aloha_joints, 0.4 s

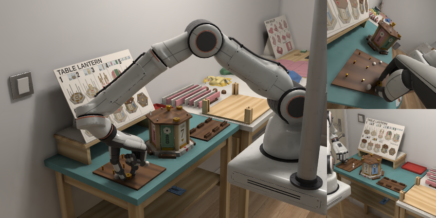R joints -44 47 81 -51 102 122, 506 304 31, -1 0 -100, -21 -98 0, 7, tips 21 45 176, 22 86 178, 9 62 97, -14 57 87, -30 57 78. Torso joints 530. Base. Camera -338 1160 720, 58 -73 -35, -79 -61 -3
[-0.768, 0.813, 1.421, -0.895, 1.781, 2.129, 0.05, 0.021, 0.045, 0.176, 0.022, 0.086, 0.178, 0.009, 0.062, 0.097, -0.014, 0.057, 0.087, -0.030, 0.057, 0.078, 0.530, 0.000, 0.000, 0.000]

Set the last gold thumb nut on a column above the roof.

[-0.757, 0.729, 1.428, -0.944, 1.876, 2.050, 0.00, 0.022, 0.054, 0.174, 0.023, 0.077, 0.176, 0.009, 0.062, 0.091, -0.014, 0.059, 0.081, -0.030, 0.059, 0.073, 0.530, 0.000, 0.000, 0.000]
